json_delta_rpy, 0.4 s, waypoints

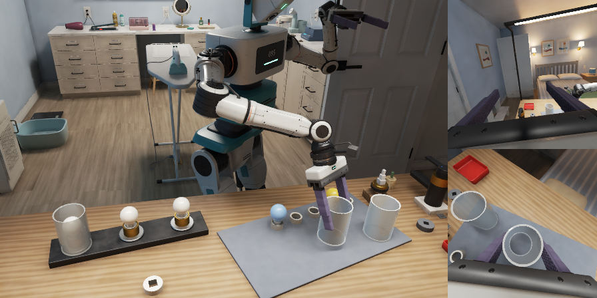R 598 -349 97, 42 -9 -91, -20 -98 0, 81. L 425 203 535, 84 -53 -7, -53 -84 3, 128. Base. Camera 800 -1173 735, -52 71 -48, 80 60 2

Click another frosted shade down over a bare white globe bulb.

{"right": {"position": {"x": -82.1, "y": -106.9, "z": 43.1}, "rotation": {"roll": 0.3, "pitch": 0.3, "yaw": -15.5}, "grip": 0.55}, "left": {"position": {"x": -0.7, "y": 0.0, "z": 0.3}}}
